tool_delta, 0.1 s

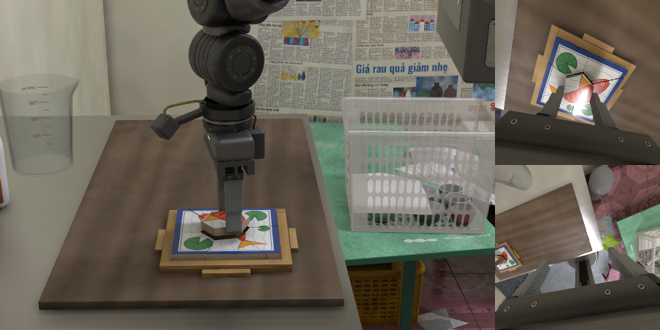R -46 173 1466, 0 100 0, 10 0 100, 110. L -26 458 987, 1 100 0, -19 0 98, 49. Base. Camera 1426, 0 37 93, 100 1 0

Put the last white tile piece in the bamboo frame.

R500500500500500500500 L500500500500500500490 B500500500
